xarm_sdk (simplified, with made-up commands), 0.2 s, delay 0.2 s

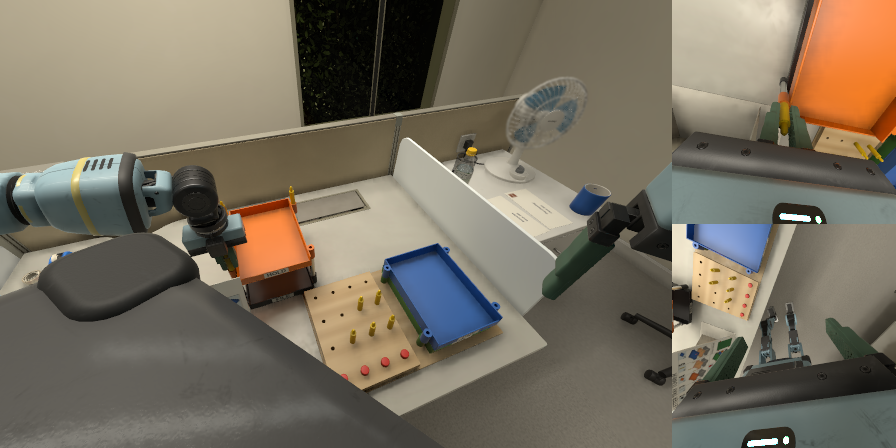R 346 -116 455, 0 0 -100, 0 -100 0, 110. L 311 449 175, 1 1 -100, 79 -61 0, 13. Base. Head 32 44. Camera 130 43 656, 61 38 -69, 53 -85 0
right.set_servo_cartesian([346.4, -115.9, 454.5, -180.0, 0.0, -0.3])
right.set_gripper_position(850)
left.set_servo_cartesian([310.9, 448.6, 174.7, 180.0, -0.9, 52.6])
left.set_gripper_position(102)
base.move(0.0, 0.0, 0.0)
head.move(32.1, 44.0)

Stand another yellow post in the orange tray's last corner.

right.set_servo_cartesian([346.8, -115.8, 454.7, -180.0, 0.1, -0.3])
left.set_servo_cartesian([310.9, 448.7, 175.2, 180.0, -0.9, 52.6])
left.set_gripper_position(199)
